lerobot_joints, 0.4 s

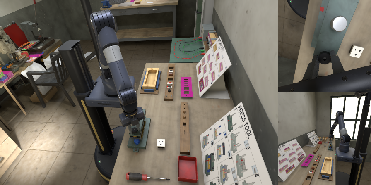R joints 59 34 101 0 46 -3, 266 -339 972, 0 0 -100, 82 57 0, 29. Torso joints 576. Base. Camera 481 -894 1680, -22 75 -62, 98 18 -12
{"j1.pos": 58.6, "j2.pos": 33.5, "j3.pos": 100.7, "j4.pos": -0.2, "j5.pos": 45.6, "j6.pos": -2.9, "grip.pos": 26, "t1.pos": 576.0, "forward.pos": 0.0, "left.pos": 0.0, "turn_left.pos": 0.0}

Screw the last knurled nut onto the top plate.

{"j1.pos": 58.9, "j2.pos": 33.7, "j3.pos": 100.4, "j4.pos": -0.1, "j5.pos": 45.8, "j6.pos": 48.5, "grip.pos": 0, "t1.pos": 576.0, "forward.pos": 0.0, "left.pos": 0.0, "turn_left.pos": 0.0}
